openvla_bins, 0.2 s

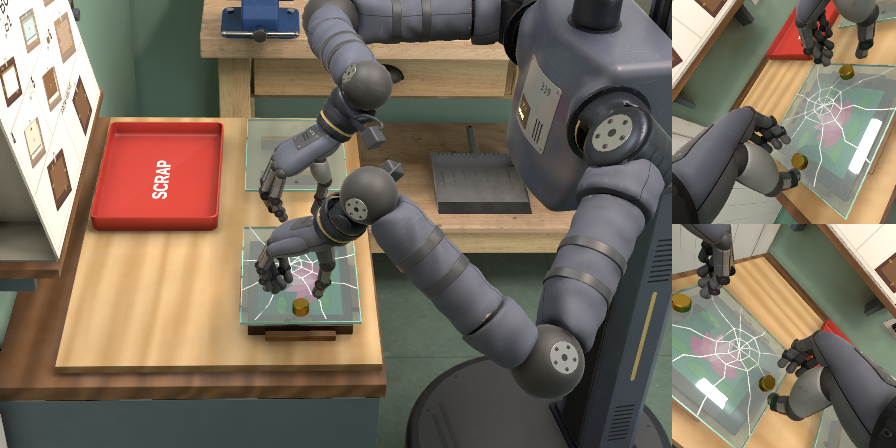R -56 -22 1702, -2 81 59, -97 13 -22, 36, tips 15 21 125, 21 72 125, 4 72 125, -12 73 122, -27 75 109. L -48 82 1559, -3 81 59, 87 31 -38, 36, tips 15 -21 124, 21 -72 126, 4 -72 125, -12 -73 122, -27 -75 109. Base. Camera 1092, 3 -80 -59

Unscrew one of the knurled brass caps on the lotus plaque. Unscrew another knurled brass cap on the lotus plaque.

128 135 134 126 198 179 71 128 132 128 128 127 128 128 128 128 128 127 128 128 127 128 128 136 133 125 197 179 72 128 124 128 128 132 128 128 130 128 128 129 128 128 129 128 128 128 128
